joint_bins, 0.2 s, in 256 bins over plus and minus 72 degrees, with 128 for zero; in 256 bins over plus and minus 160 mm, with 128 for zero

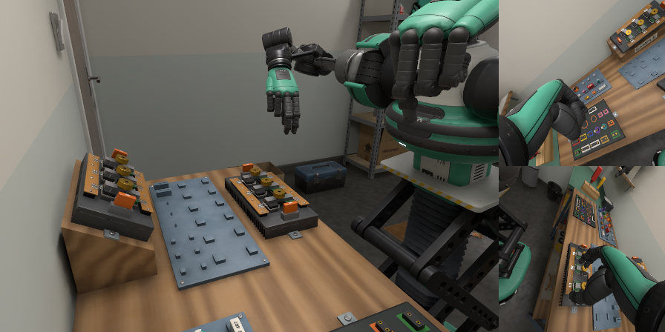R joints 113 90 -88 136 118 -68 -26, 340 -195 177, 0 0 -100, 32 95 0, 62, tips 15 8 124, 24 86 125, 6 85 126, -10 40 66, -21 39 59. L joints 125 73 -78 124 89 -93 50, 431 243 306, 0 0 -100, -100 1 0, 0, tips 21 -44 81, 17 -48 125, 6 -43 74, -10 -40 66, -22 -38 60. Torso joints 224. Base. Camera 736 500 387, -36 -85 -38, -92 39 0

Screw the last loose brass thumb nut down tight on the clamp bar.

done
